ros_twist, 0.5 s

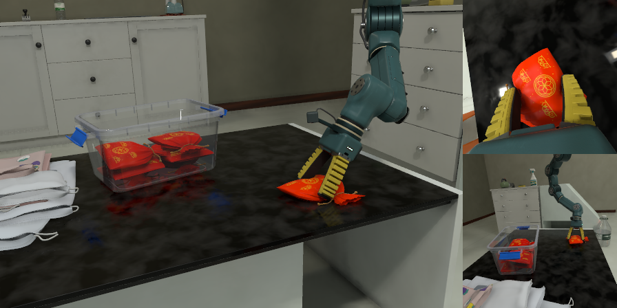R 257 112 11, 55 -2 -83, -4 -100 0, 74. Camera 713 880 379, -32 -90 -31, -94 34 -4

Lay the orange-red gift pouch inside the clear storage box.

twist: {linear: {x: 0.000, y: 0.001, z: 0.000}, angular: {x: 0.00, y: 0.00, z: 0.00}}
gripper: {position: 0.056}
